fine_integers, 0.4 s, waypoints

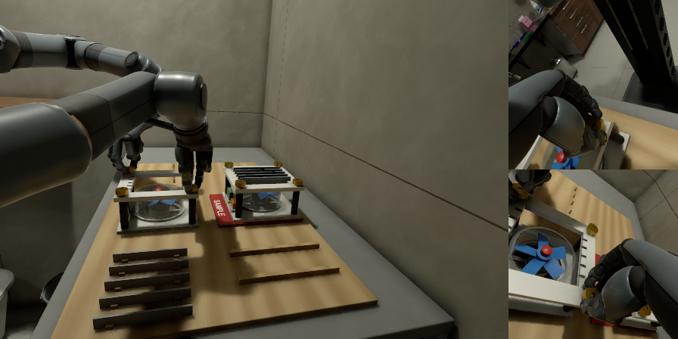R 533 45 936, 0 -2 -100, 32 95 -2, 16, tips 17 32 124, 25 63 124, 6 65 125, -13 42 57. L 388 185 935, 0 0 -100, 62 78 0, 16, tips 17 -30 123, 25 -61 124, 6 -63 125, -13 -42 57. Base. Camera 500 -568 1171, 26 92 -31, 97 -25 7
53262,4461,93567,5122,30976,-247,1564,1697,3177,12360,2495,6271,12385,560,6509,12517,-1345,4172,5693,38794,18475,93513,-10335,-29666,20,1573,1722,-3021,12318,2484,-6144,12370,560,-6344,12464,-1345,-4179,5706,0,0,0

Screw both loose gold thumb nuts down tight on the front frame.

53265,4531,93535,17214,26138,-164,1332,1707,3129,12339,2500,6322,12293,560,6560,12591,-1328,4160,5692,38858,18410,93496,-21519,-22883,-51,1360,1667,-3018,12326,2484,-6254,12374,560,-6429,12459,-1328,-4166,5704,2,0,3
